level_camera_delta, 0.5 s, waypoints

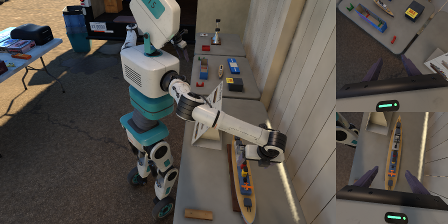R 361 738 595, 6 91 40, 99 0 -14, 100. L 126 696 1609, 33 91 26, 62 1 -79, 70. Base. Camera 1016, 0 61 79, 100 0 0

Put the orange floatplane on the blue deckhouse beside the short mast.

R496450516510500499500 B500500500
